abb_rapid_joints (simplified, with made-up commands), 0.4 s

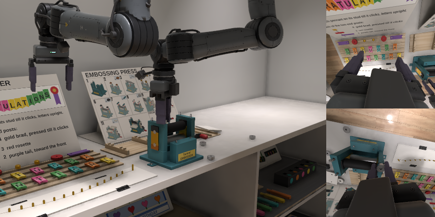R joints -11 5 -67 97 77 -81 150, 167 0 152, 0 0 -100, -35 94 0, 24. L joints -9 0 1 112 -2 -97 -15, 400 246 253, 10 0 -99, -29 -96 -3, 94. Torso joints 786. Base. Camera -635 790 413, 70 -69 -20, -70 -71 1
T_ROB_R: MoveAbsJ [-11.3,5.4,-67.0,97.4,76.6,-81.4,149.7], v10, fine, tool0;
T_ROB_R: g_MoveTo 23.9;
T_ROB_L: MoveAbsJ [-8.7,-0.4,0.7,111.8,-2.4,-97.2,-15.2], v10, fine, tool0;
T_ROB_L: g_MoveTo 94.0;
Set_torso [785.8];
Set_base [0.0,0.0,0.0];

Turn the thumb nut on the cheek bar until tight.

T_ROB_R: MoveAbsJ [-11.5,5.1,-66.8,97.3,77.1,-81.2,150.1], v10, fine, tool0;
T_ROB_R: g_MoveTo 38.7;
Set_base [0.0,0.1,0.0];
